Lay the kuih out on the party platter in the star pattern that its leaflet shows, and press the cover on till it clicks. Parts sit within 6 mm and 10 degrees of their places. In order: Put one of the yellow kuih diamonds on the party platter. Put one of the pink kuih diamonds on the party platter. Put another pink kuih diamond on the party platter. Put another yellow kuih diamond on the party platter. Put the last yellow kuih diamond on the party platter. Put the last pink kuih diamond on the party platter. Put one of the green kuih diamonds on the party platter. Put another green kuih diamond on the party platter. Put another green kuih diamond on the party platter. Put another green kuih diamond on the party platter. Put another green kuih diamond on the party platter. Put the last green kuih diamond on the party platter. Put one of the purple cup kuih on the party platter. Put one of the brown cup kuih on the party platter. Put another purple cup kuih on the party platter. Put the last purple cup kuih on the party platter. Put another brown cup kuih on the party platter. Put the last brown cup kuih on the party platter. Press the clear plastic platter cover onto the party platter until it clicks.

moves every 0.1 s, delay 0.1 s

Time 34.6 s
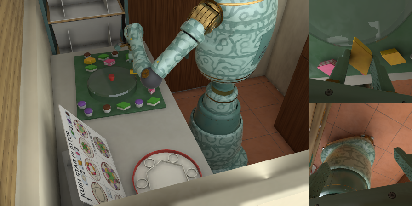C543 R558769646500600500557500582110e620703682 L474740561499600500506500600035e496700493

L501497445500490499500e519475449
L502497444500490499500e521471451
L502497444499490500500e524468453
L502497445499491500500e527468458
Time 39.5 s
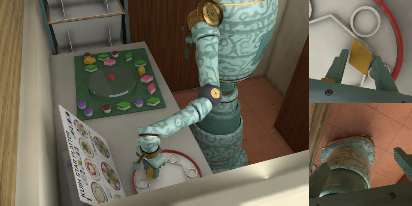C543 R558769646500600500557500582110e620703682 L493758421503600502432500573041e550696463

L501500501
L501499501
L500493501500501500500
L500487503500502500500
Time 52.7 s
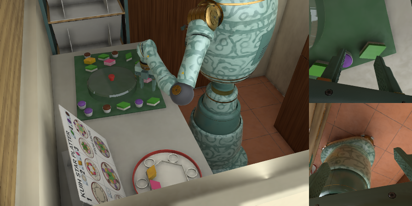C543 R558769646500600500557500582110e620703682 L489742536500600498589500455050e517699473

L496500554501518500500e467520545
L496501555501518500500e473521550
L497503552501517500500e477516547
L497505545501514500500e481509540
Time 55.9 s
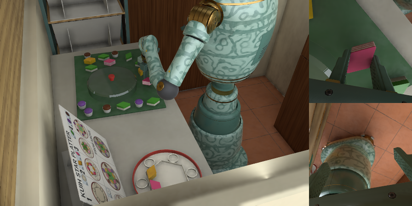C543 R558769646500600500557501582110e620703682 L492750552499600500574501432035e514706483

L512494447499490499500e525467450
L512495447499490500500e531465454
L513497446499490500500e540467460
L513497447499489500500e551473467
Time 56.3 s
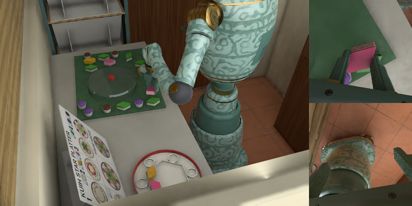C543 R558769646500600500557501582110e620703682 L497748529499600501583501444035e527692463

L512497447499489500500e559479477
L512497446499489500500e563483486
L512497445499489500500e567491498
L512496444498488500500e570504511
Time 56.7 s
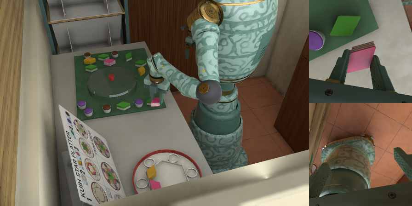C543 R558769646500600500557500582110e620703682 L501746507500600501591501458035e555685457

L513496445498488500500e565514523
L514497446499488500500e554519531
L514498447499488500500e541521533
L514498447499489500500e528516527
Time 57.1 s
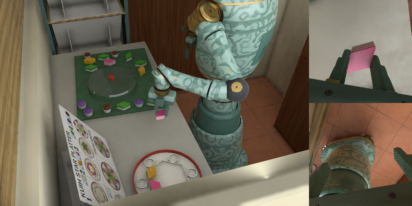C543 R558769646500600500557500582110e620703682 L506745483499600501597501474035e578692468

L514498447499489499500e520504514
L514499446499488499500e512496505
L514499446499488500500e507501506
L514500447500489500500e502509508
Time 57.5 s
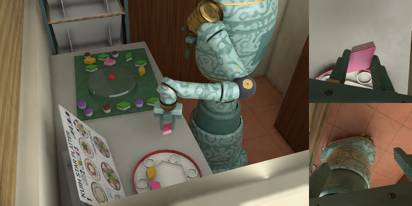C543 R558769646500600500557500582110e620703682 L512744461500600500600500491035e584693472

L514501447500490500500e498507504
L513501447499490500500e494501497
L513501447499489500500e492499494
L514503447499490500500
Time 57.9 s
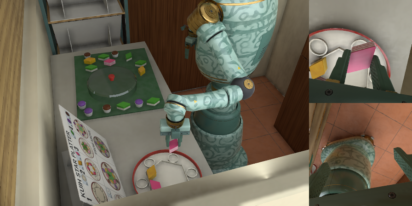C543 R558769646500600500557500582110e620703682 L517744438499600501600501506035e581694471

L514505447499491500500
L513507450499491500500
L512509455499492499500
L509511467499494499500
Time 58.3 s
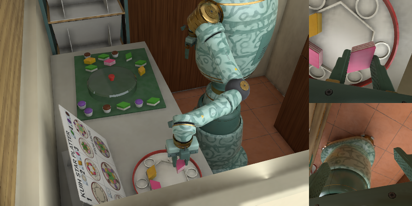C543 R558769646500600500557500582110e620703682 L522747415500600501598500520035e574692466

L506513481
L503512493499499500500e493508503
L502507499
hold
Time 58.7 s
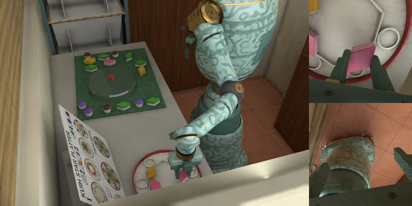C543 R558769646500600500557500582110e620703682 L523751412500600500598500521035e571694466

L501500500
hold
L500501500
L500503501
L500506501
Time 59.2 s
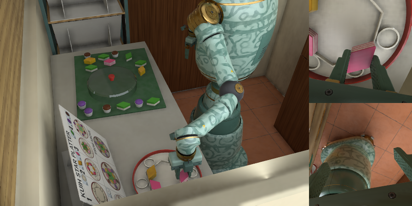C543 R558769646500600500557500582110e620703682 L523752412500600500598500521035e571695467

L501510501
L501512501
L501512500
L501510500
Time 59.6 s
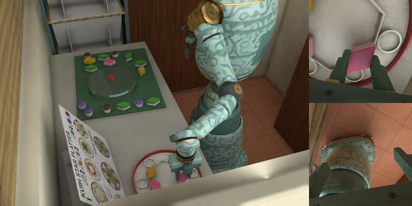C543 R558769646500600500557500582110e620703682 L523756412500600500598500521035e570696468

L502507499
L502504499
hold
hold
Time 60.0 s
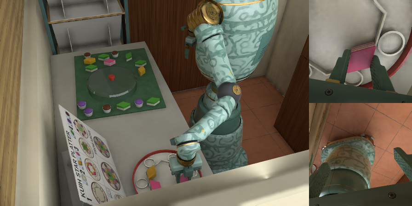C543 R558769646500600500557500582110e620703682 L524759412500600500598500521035e569697468

L501500500500500500515
L501500500500500500506
hold
hold
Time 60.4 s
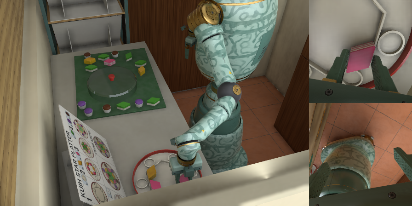C543 R558769646500600500557500582110e620703682 L524759412500600500598500521041e570697468

L499496500
L499489501
L498486508
L496488519500502500500
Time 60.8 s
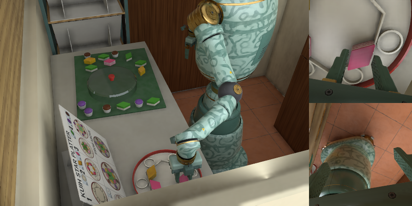C543 R558769646500600500557500582110e620703682 L523755413500600500598500521041e571696468

L492491533500504500510
L489493544501506500500e516507514
L487494551501506500500e515507515
L486495554501507500500e514505513
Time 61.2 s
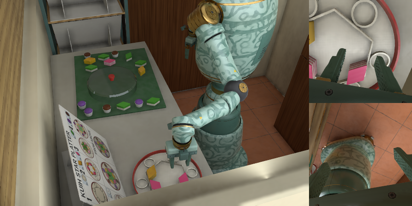C543 R558769646500600500557500582110e620703682 L519752430500600499599501514051e579698474

L486495554501508500500e511503510
L486496554501508500500e508502508
L486496554501507500500e505502506
L486496554501508500500e502502504
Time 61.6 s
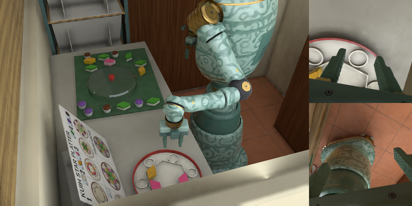C543 R558769646500600500557500582110e620703682 L513749456499600499600501501051e583699477

L487496554502508500500e498503502
L486496553502508500500e494503499
L486496554501509500500e489504496
L486496554501509500500e485504494
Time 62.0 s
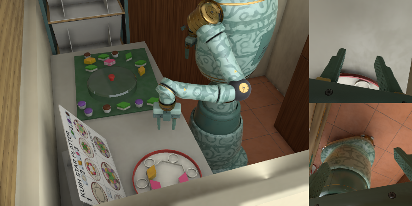C543 R558769646500600500557500582110e620703682 L508748477499600499600500490051e581701477

L486496554501509500500e479505492
L486496553501509500500e473506491
L486496553501509500500e466507490
L486496554501509500500e458507490
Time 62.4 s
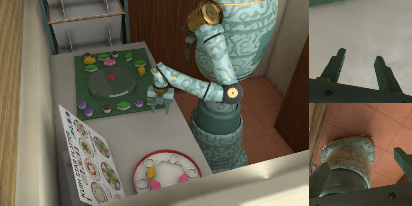C543 R558769646500600500557500582110e620703682 L502746500499600499597501477051e570703474

L486497555501508500500e451508493
L486497554501508500500e444507497
L486497554501509500500e439507502
L486497554501509499500e437507510
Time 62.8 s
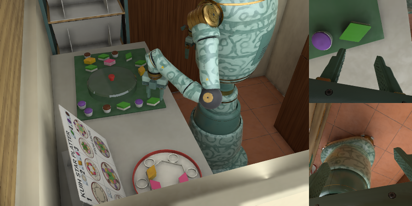C543 R558769646500600500557500582110e620703682 L497745523499600499594501465051e546707472

L486497554501509500500e433502514
L486497554501509500500e434500520
L486498553501508500500
L486498554501508500500e448503537
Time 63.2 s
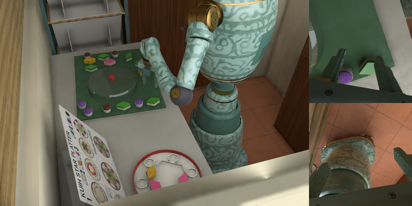C543 R558769646500600500557500582110e620703682 L491744546499600499589500454051e519708482

L487499555501508500500e455503543
L486500554501508500500e462502546
L486500554501507500500e470503548
L487501554501507500500e475501549
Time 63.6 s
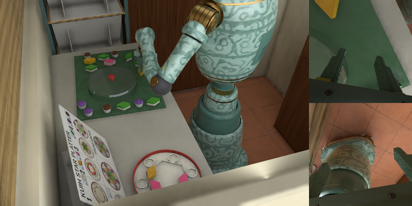C543 R558769646500600500557500582110e620703682 L485745569499600499583500444051e502709501

L488503551501507500500e484502548
L488505545501505501500
L491508533501504501500
L495510517
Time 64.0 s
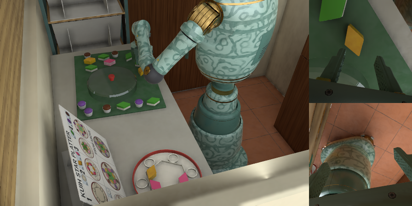C543 R558769646500600500557500582110e620703682 L481747588499600499578500438051e498710520

L499509506
hold
L500501501
hold
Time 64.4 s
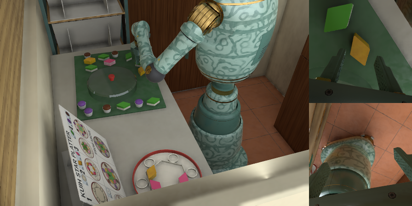C543 R558769646500600500557500582110e620703682 L481750589499600500578501437051e499711522

hold
L499506499
L499512499
L500514499
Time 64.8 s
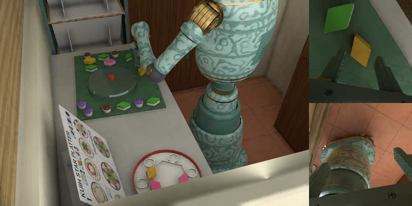C543 R558769646500600500557500582110e620703682 L480752589499600500578500437051e501712522

L500513500
L500511500
L500508500e506505501
L500504500
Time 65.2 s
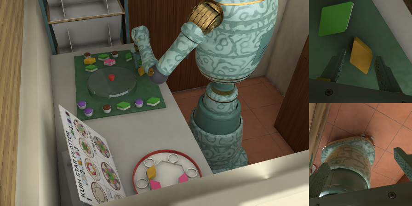C543 R558769646500600500557500582110e620703682 L480757589499600500578500437051e503714522

hold
hold
L501499500500500500481
hold
L500500500
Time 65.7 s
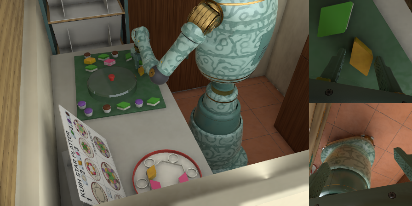C543 R558769646500600500557500582110e620703682 L480757589499600500578501437035e504715522

hold
L500498499
L500488497500498500500
L501477493500496500500
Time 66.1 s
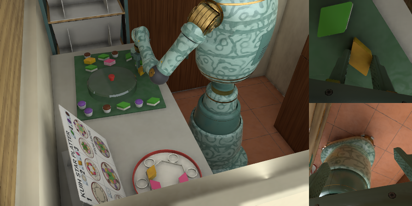C543 R558769646500600500557500582110e620703682 L480756589499600500579501438035e503714521

L504468482500492500500
L506465468500489500500
L507472456500487499500
L509483449499486498500e498481449
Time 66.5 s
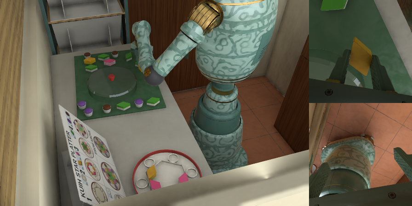C543 R558769646500600500557500582110e620703682 L483741574498600501588502453035e497707508

L510491446499485499500e509483446
L510496444499485499500e516481444
L510498443499485499500e521476443
L510499443499484499500e524471444
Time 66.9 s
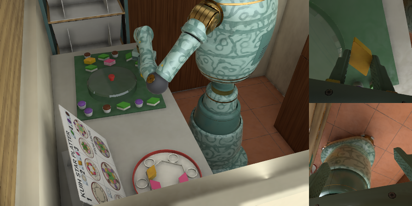C543 R558769646500600500557501582110e620703682 L486740553499600500596501471035e503699484

L510498444499484499500e527466446
L510497447499484500500e536472454
L510497447499484500500e552485463
L510497444499483500500e563494472
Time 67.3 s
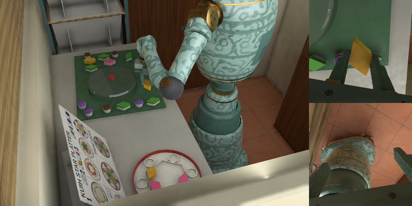C543 R558769646500600500557501582110e620703682 L490739530500600501600500494035e520688464

L510497442499483500500e567497480
L510497442498482500500e565497488
L510497443498482500500
L510497443498482500500
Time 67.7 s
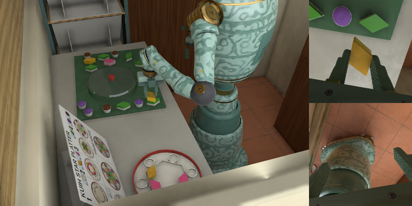C543 R558769646500600500557500582110e620703682 L494737506500600501598500520035e549687458

L510497442499482500500e551501507
L511497442499482500500e546508514
L511498443499483500500e536507514
L511499443499483500500e527501510
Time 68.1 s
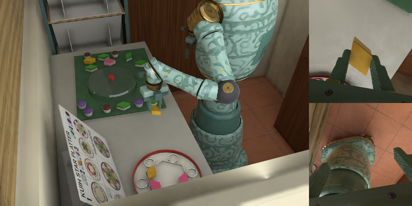C543 R558769646500600500557500582110e620703682 L498736479499600501588500548035e568689462

L511499443499482500500e519508513
L511500443499482499500e512511512
L511502444499483499500
L511502444499484500500
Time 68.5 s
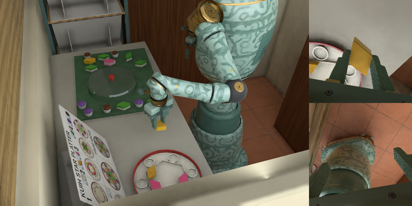C543 R558769646500600500557500582110e620703682 L502736455500600501573499568035e574691465

L511502443499484500500
L511503443499484500500e493503499
L511505444499484500500
L511507444499484500500
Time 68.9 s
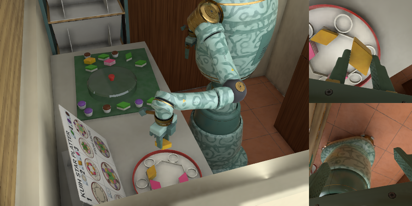C543 R558769646500600500557500582110e620703682 L506738431500600502555499584035e571692465

L511509444498485500500
L511512445498486500500
L511516448499487500500
L510519453499488500500
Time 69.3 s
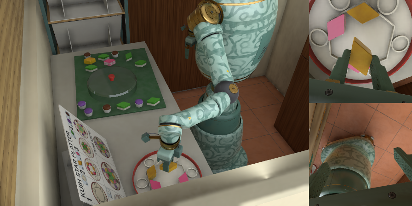C543 R558769646500600500557500582110e620703682 L510744408500600502537498593035e562691461

L507521468498491500500
L504521484498495500500
L503514494498497500500
L502505498
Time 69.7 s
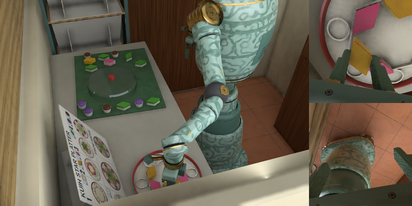C543 R558769646500600500557500582110e620703682 L511751402499600501530500595035e555691460

hold
hold
L500502500
L501505499
L501509499
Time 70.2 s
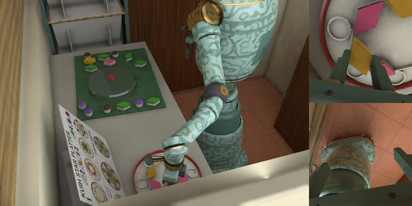C543 R558769646500600500557500582110e620703682 L512752401499600500530500595035e555691460

L501511500
L500512500
L501511499
L501508498
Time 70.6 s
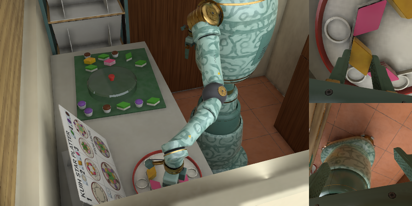C543 R558769646500600500557500582110e620703682 L512757401499600500530500595035e553692461

L501506499
L500503499
hold
hold
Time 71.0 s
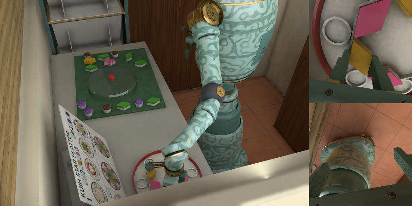C543 R558769646500600500557501582110e620703682 L512759401499600500530500595035e552692461

L500501500500500500514
L500501500500500500506
L500499500
L500492500
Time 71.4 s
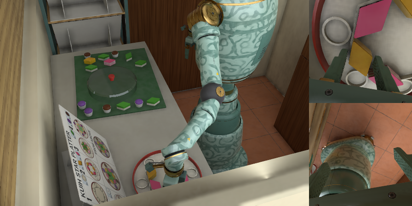C543 R558769646500600500557500582110e620703682 L512759401499600500530500595041e552693461

L499486502
L494487511e507505505
L487491522500500500509
L480493534
